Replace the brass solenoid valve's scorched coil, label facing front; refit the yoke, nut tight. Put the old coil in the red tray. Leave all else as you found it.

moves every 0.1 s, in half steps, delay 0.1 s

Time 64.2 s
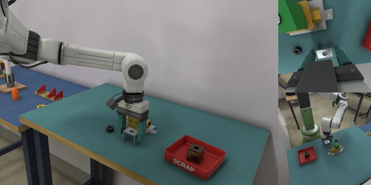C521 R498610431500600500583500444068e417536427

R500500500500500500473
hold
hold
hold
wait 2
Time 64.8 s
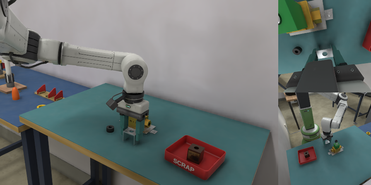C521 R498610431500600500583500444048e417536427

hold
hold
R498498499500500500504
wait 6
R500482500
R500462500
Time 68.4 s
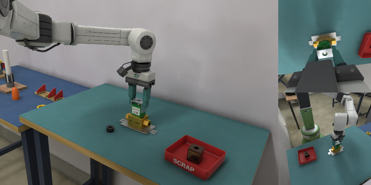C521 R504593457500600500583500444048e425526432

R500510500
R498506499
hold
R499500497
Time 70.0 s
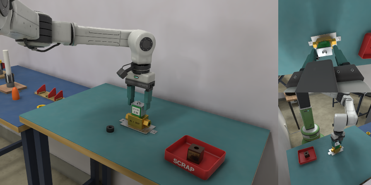C521 R504593457500600500583500445060e425526432

R475436492500450500500
R447462482500432500500e446488495
R426490473500424500500e427504485
R420508468497422501500e420518477
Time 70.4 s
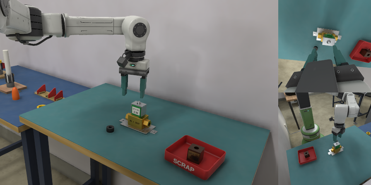C521 R496582454500600501598500481050e419522432

R423530470498432499500
R429558472500450500500
R447578480499470502500
R472586488e479544476
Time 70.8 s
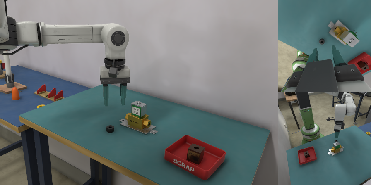C521 R481591448500600500597500524048e403528426

R491576495500496500500e497534485
R498556499500500500500
R500532500
hold
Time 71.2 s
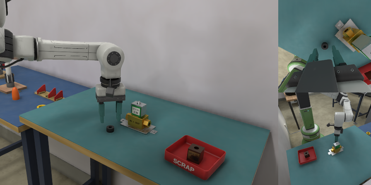C521 R479605447500600500596500527048e401536422

hold
R500498500
hold
R500500500
R500510500
R500522500
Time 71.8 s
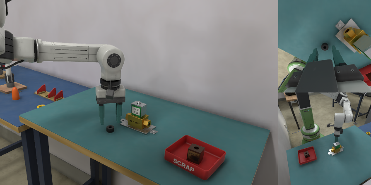C521 R479606447500600500596500527048e401537421

R501528498
R501528498
R500526500
R500520500
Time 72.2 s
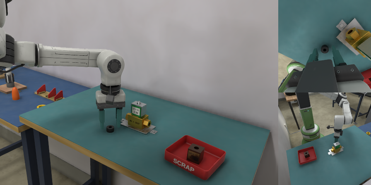C521 R479611447500600500596500527048e402540420

R500512500
hold
hold
R500498500500500500470
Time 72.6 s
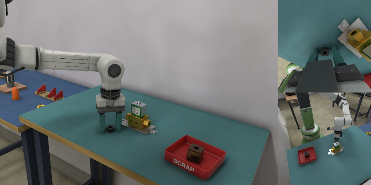C521 R479614447500600500596500527048e402541420

hold
hold
hold
hold
hold
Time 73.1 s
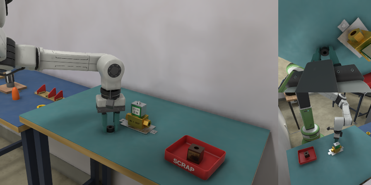C521 R479614447500600500596500527027e402541420

hold
hold
R500480500500498500500
R500458500500492500500e494480508
R500434500500468500500e491474509
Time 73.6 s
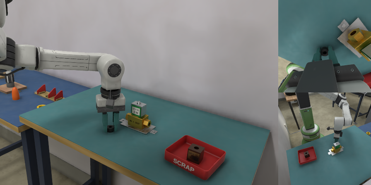C521 R479613447500600500596500527026e402541420

R500418500500442500500e491474509
R502406501500424500500e495476509
R508406502500418500500e505478512
R529416510500414500500e528482519
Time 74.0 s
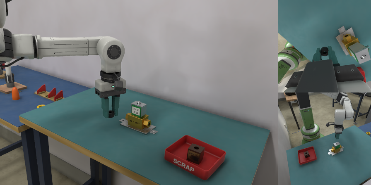C521 R479597447500600500580500560026e400535422

R552432518500414500500e554486526
R572458526500414500500e574492527
R581482530500418500500e585500523
R579502529500438500500e582500520
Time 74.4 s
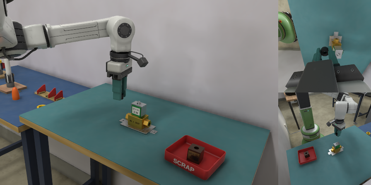C521 R489582451500600500530500595026e410532427

R569512527501462498500
R546520519503482499500
R526524511
R510516503
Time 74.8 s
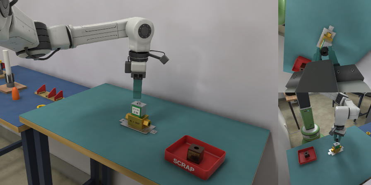C521 R502584457500600500498500600026e424533430

R503506499
hold
R500500500
hold
R500504500
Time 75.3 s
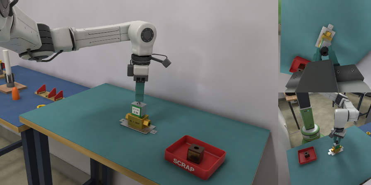C521 R504587457500600500498500600026e426534430

R500510500
R500514500
R500514500
R501512498
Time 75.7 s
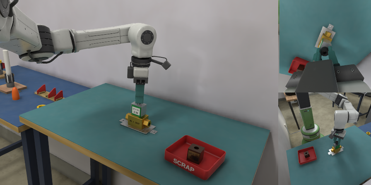C521 R504589457500600500498500600026e426535429

hold
hold
R500504500500524500500
R500504500500552500500e498488504
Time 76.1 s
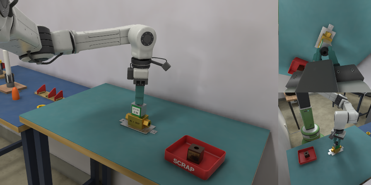C521 R504590457500600500500500600026e426535429

R500504500500578500500
R500504500500596500500
R501504498500606500500e496480507
R501504498500610500500
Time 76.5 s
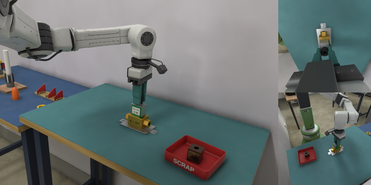C521 R504590457500600500555500583026e426533430

R500504500500610500500
R498504499500610500500e499482506
R498504499500608500500
R499504497500608500500
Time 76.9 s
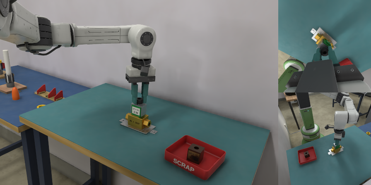C521 R504590457500600500598500520026e425528431

R499504497500610500500e500484504
R499504497500610500500
R498504499500610500500
R498504499500610500500e500484504
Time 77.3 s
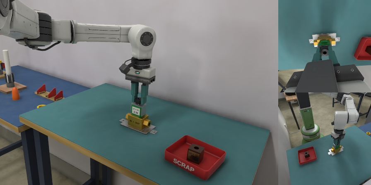C521 R504590457500600500584500446026e425525432

R498504499500608500500
R498504499500608500500
R498504499500610500500
R498504499500610500500e501488503
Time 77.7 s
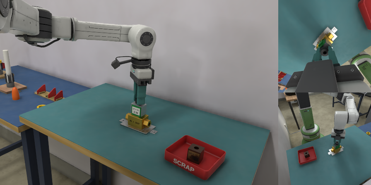C521 R504590457500600500512500401026e425522433

R498504499500610500500
R498504499500608500500
R498504499500608500500e501490503
R498504499500610500500
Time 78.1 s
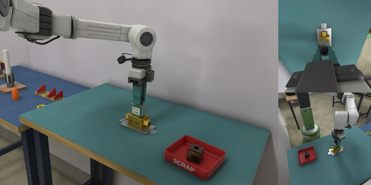C521 R504590457500600500447500415026e425520433

R498504499500610500500
R500504500500610500500e504492502
R500504500500610500500
R500504500500608500500
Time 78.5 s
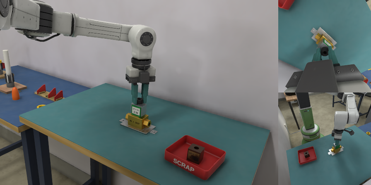C521 R504590457500600500402500478026e426518434

R500504500500608500500e499488502
R500504500500606500500
R500504500500590500500
R500504500500568500500
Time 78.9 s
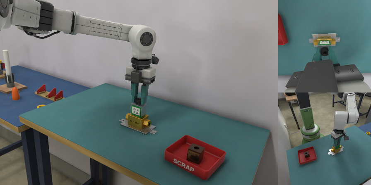C521 R504590457500600500414500550026e426516434

R500504500500540500500
hold
hold
hold
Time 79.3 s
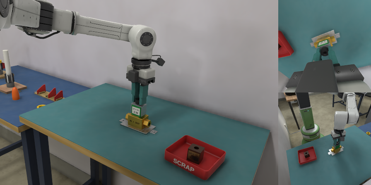C521 R504590457500600500428500570026e426516434

R500500500
hold
hold
hold
R500500500500500500510
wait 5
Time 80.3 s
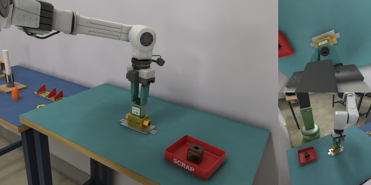C521 R504590457500600500428500570036e426516434

R500500500500492500500
R500500500500470500500
R501502498500442500500
R498502499500416500500e498506499
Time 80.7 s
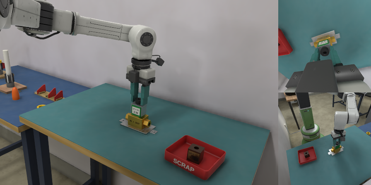C521 R504590457500600500422500563036e426516434

R498500499500400500500
R500498500500394500500
R501498498500394500500e503508499
R500498500502392501500
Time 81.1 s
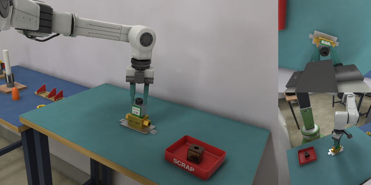C521 R504590457500600500400500500036e426519434

R500500500502392501500e498502499
R501500498500392500500
R501498498500392500500
R500498500500392500500e499510497
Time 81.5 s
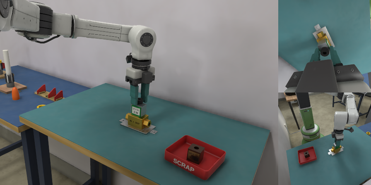C521 R504590457500600500436500423036e425521433

R500500500500392500500
R500500500500392500500
R500500500500394500500e499510497
R498498499500394500500
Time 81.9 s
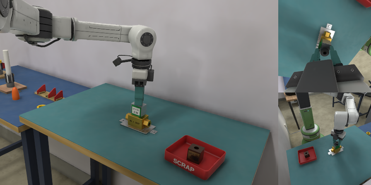C521 R504590457500600500499500400036e425523433

R498498499500392500500e501510498
R501500498500392500500
R500498500500392500500e499510497
R500498500500392500500
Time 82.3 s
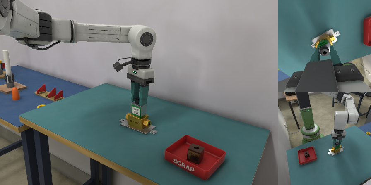C521 R504590457500600500576500435036e425526432

R500498500500392500500
R501500498500392500500e500516496
R500500500500392500500
R500498500500392500500
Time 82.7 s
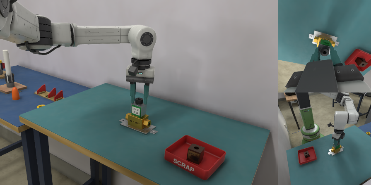C521 R504590457500600500600500498036e425528431

R500500500500392500500e498514495
R501500498500394500500
R500498500502394501500
R500498500500392500500e505520494
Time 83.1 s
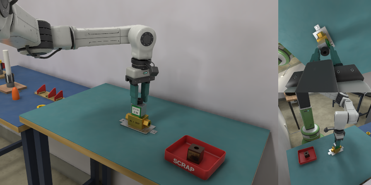C521 R504590457500600500573500568036e426531430

R500498500500400500500
R498500499500418500500
R501500498500442500500e500510496
R500498500500470500500
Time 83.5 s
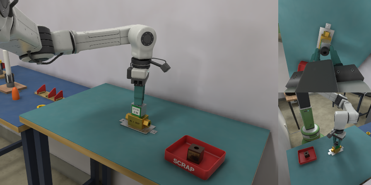C521 R504590457500600500512500599036e426536429

hold
hold
R500500500500500500482
hold
hold
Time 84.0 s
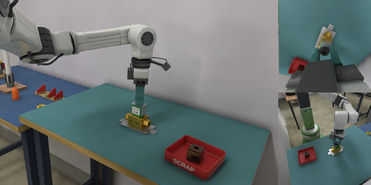C521 R504590457500600500498500600036e426536429

hold
hold
hold
R500498500500510500500
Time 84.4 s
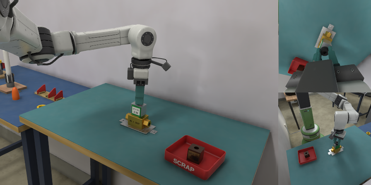C521 R504590457500600500498500600026e426536429

R500500500500532500500
R500500500500558500500
R500500500500582500500e496482507
R500500500500600500500
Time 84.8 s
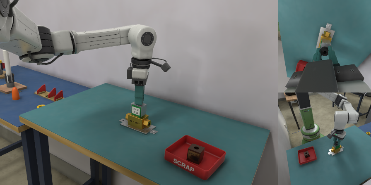C521 R504590457500600500520500598026e426535429

R500500500500606500500e496478507
R500500500500608500500
R500500500500608500500
R500500500500608500500e495478506
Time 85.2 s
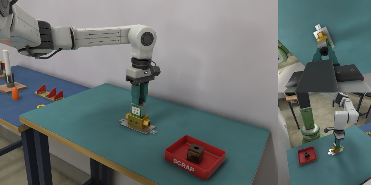C521 R504590457500600500581500559026e426531431

R500500500500608500500
R500500500500608500500
R500500500500608500500e498486504
R500500500500608500500
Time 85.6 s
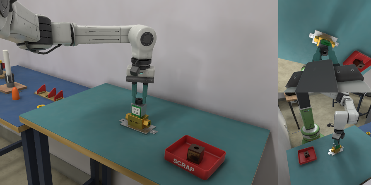C521 R504590457500600500599500485026e425527432

R500500500500608500500e500482504
R500500500500608500500
R500500500500608500500
R500500500500606500500e498486504
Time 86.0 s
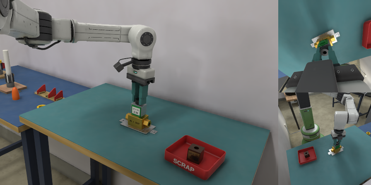C521 R504590457500600500559500419026e425524432

R500500500500606500500
R500500500500608500500
R500500500500608500500e501488503
R500500500500608500500
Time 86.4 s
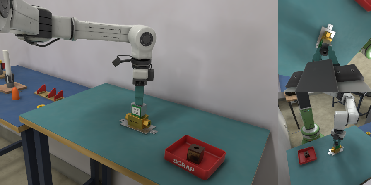C521 R504590457500600500486500401026e425522433

R500500500500608500500
R500500500500608500500e501488503
R500500500500608500500
R500500500500608500500
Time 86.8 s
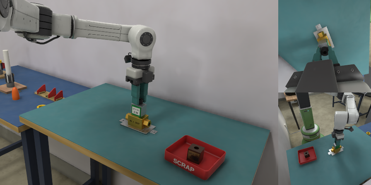C521 R504590457500600500420500439026e425519434

R498500499500608500500e504492502
R498500499500608500500
R498500499500608500500
R500500500500600500500e505490503
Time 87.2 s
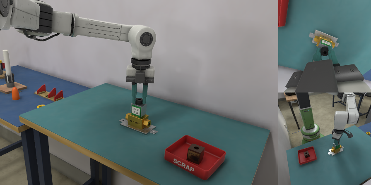C521 R504590457500600500401500513026e426518434

R500500500500582500500
R500500500500558500500
R498500499500530500500
hold
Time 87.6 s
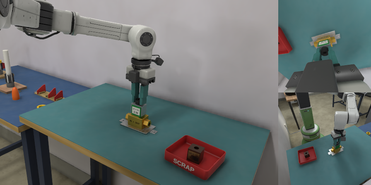C521 R504590457500600500425500567026e426516434

hold
R498500499500500500510
hold
hold
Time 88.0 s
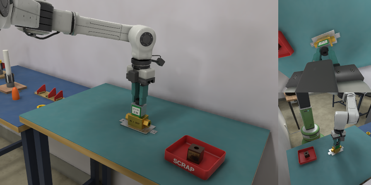C521 R504590457500600500428500570026e426516434

hold
R501498498500498500500
R501498498500480500500
R500498500500456500500
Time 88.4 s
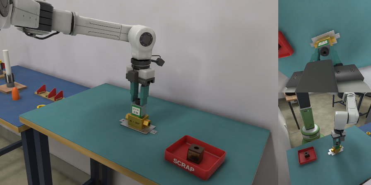C521 R504590457500600500427500568036e426516434

R500500500500428500500e500500500
R500500500500406500500
R500498500502396501500
R500500500500394500500e498506499
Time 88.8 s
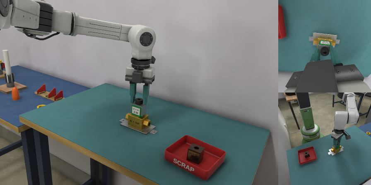C521 R504590457500600500402500519036e426517434

R503498499500392500500
R500498500500392500500
R500500500500392500500e501510498
R498500499500392500500
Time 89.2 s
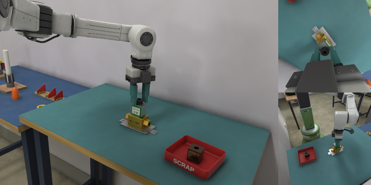C521 R504590457500600500416500445036e425519434

R501500498500392500500
R501500498500394500500e501508498
R500500500500394500500
R500498500500392500500
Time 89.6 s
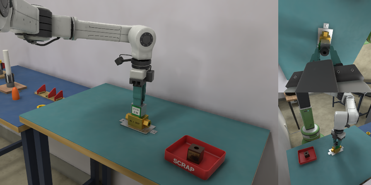C521 R504590457500600500479500402036e425521433

R500500500500392500500e501510498
R500500500500392500500
R500498500500392500500
R498498499500392500500e499510497
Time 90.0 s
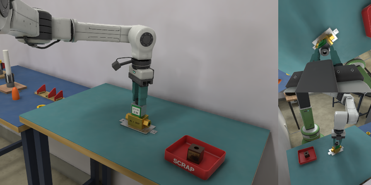C521 R504590457500600500554500416036e425523433

R500500500500392500500
R500500500500392500500
R501500498500392500500e502516496
R500498500500392500500
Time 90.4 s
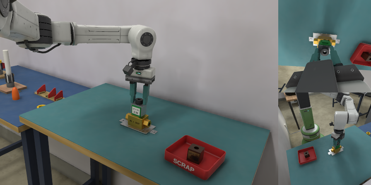C521 R504590457500600500598500478036e425527432

R500498500500394500500
R500500500500394500500e500512496
R501500498500392500500
R498500499500392500500
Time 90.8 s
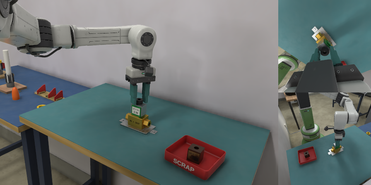C521 R504590457500600500585500553036e425530431

R500500500500392500500e501518494
R500498500500394500500
R500498500500408500500
R501500498500428500500
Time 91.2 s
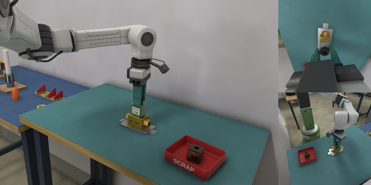C521 R504590457500600500525500597036e426534430

R500500500500458500500
R500500500500484500500
hold
R500498500500500500482
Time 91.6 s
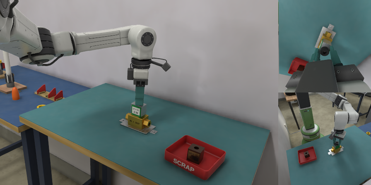C521 R504590457500600499498501600036e426536429

hold
hold
hold
hold
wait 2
